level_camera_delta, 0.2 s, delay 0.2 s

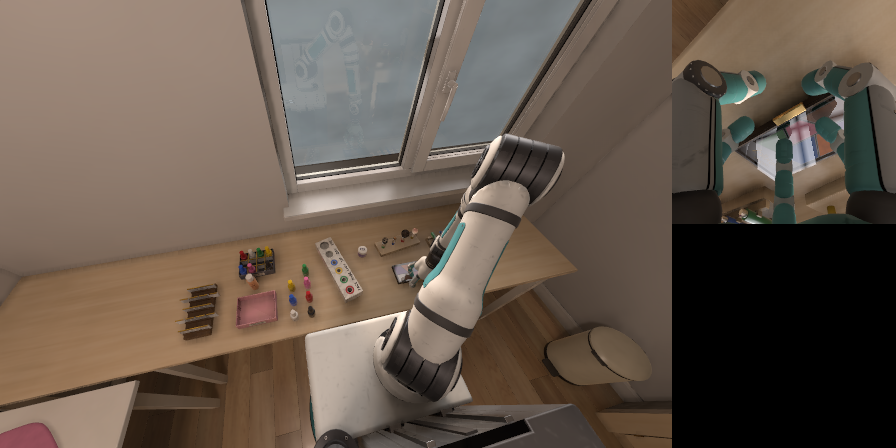R 353 870 407, -1 100 1, -19 -1 98, 64, tips 0 -38 147, 36 -11 146, 22 33 148, -24 34 148, -36 -11 146. Base. Camera 907, 0 77 63, 100 0 0

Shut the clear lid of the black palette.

R506415473499500500530t500482500i517494500m510512498r491512498l483494500 B500500500
